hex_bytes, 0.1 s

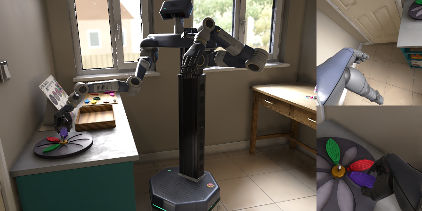R -514 491 1264, 6 98 -21, -95 0 -30, 20, tips 15 23 124, 15 70 125, 7 45 63, -10 43 55, -22 41 51. L 142 203 1189, 0 100 0, 61 0 79, 96, tips 15 12 123, 21 -106 124, 4 -106 125, -13 -107 122, -28 -104 102. Base. Camera 547, -1 28 96, 100 4 0

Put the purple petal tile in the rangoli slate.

7FA7FF82680E820804F42800800800800800800800800800800800800800800800800800800800800800000800800800800800800800800800800800800800800800800800800
